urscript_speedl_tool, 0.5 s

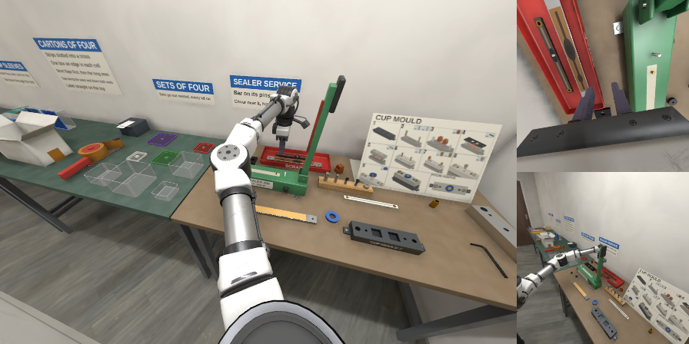R 105 420 643, 2 100 0, -23 0 -97, 32. Base. Camera 1338, 0 65 76, 100 0 0

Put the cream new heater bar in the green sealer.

speedl(in_tool([0.004, 0.034, -0.001, 0.00, 0.00, 0.00]), a=5)
rq_move(181)
set_base([0.000, 0.000, 0.000])
